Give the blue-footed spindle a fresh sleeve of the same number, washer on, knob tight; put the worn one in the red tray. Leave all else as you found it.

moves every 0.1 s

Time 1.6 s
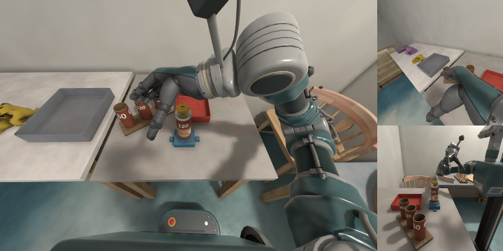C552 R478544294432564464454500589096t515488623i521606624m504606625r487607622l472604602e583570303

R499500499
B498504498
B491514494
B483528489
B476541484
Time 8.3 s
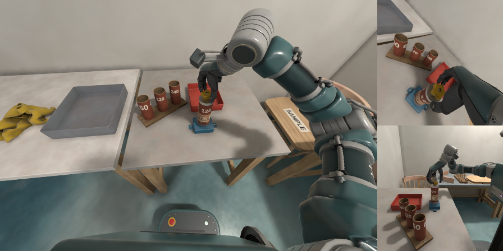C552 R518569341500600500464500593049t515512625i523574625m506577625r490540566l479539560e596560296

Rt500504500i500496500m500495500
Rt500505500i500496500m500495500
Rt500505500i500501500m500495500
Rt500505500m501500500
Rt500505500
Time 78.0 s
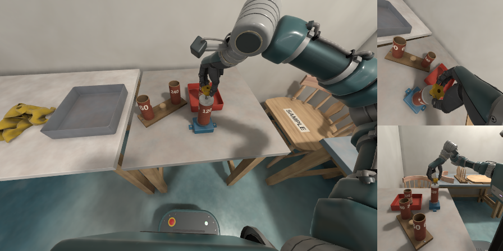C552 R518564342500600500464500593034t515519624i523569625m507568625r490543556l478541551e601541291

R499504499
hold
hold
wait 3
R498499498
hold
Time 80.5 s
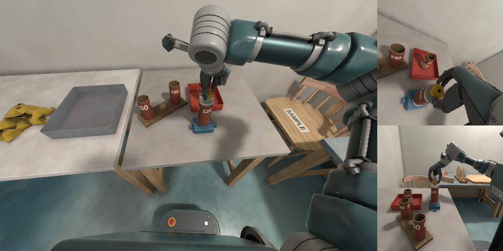C552 R519568341500600500542500591034t514520624i523570625m506569625r490543556l478541551e588527298

R498498500t499500500i500499500m500499500e500493497
R494498511t500499500i500501500m500501500e494488499
R491499523t500499500i500502500m500502500e488493505
R498500530t502501500i500503500m500503500
R511500528t502505500i500504500m500503500
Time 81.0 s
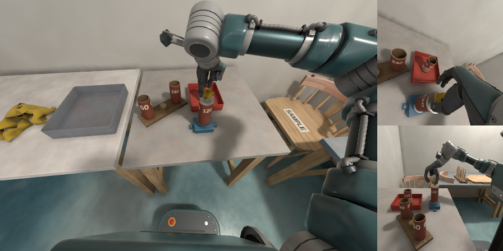C552 R517567349500600499542501591047t516509625i524572625m506571625r490543556l478541551e585525300

R524500517t499502499i500509500m500509500r500500503l500499501
R529500504t495500499i500511500m500511500r500499504l501498505
R525501488t489499499i500508500r500497505l500499504
R517501476500499499500t487493501r500498505l500499503
R500501471t486487501r500500504l500500502e507497493
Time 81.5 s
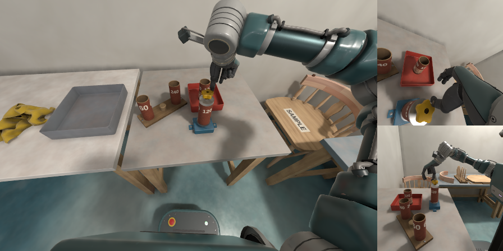C552 R528567349499600500543501590047t517521623i524583625m506583625r490540562l478540555e593527293

R483501475t491484500r500501503
R473500489t496488499r500500502l501500502
R474501504t502496500r500500502
R483501516t505503501l500500502
R493500522t506506501r500500501
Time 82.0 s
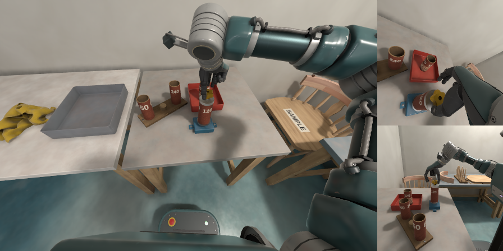C552 R518568346500600499542500591064t509504624i523583625m506583625r490541565l479539558e586525299

R506499522t506510501
R518500518t503513501
R526500506t498515500
R527501492t492513500e522502485
R519501478t489507500e520500485
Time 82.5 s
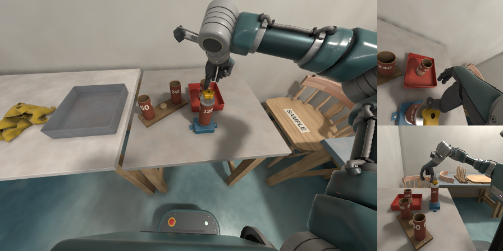C552 R526567353499600500543501590049t526519624i524583625m506583625r490541566l478540559e591526295

R506501471t487497500e513500490
R489501474t489490500e500498499
R476501483t493486500e489495507
R472501497t498486501
R475501511t505489501
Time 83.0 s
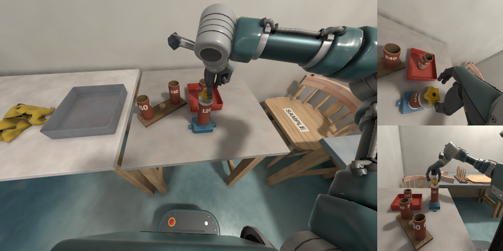C552 R522568344500600500542500591054t505514623i523583625m506583625r490541566l478540559e588524297

R487501521t509495501
R501500525t511502501
R516500520t508507501
R525501511t502510500
R527501496t495512500
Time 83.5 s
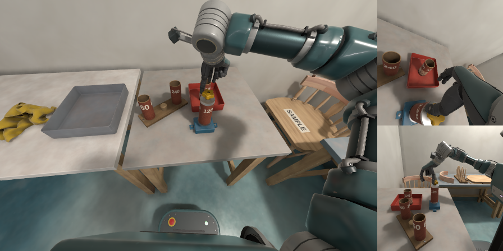C552 R522568354499600499543501590067t528501624i523583625m506583625r490541566l478540559e588526298

R523500482t492512501
R513501473t484506501
R498502470t484492502e506497494
R481502477t483483501e492494504
R470501490t489479501
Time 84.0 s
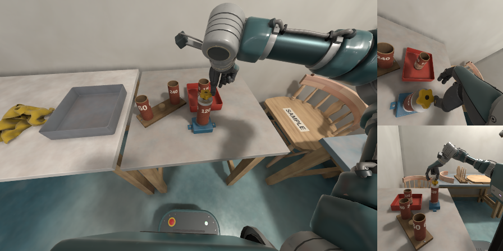C552 R524568345499600500543500590045t510522623i523583625m506583625r490541566l478540559e591525295

R471501507t497482500
R481501519t504489500
R498501524t508497501
R512501523t509503501
R523501514t505509501
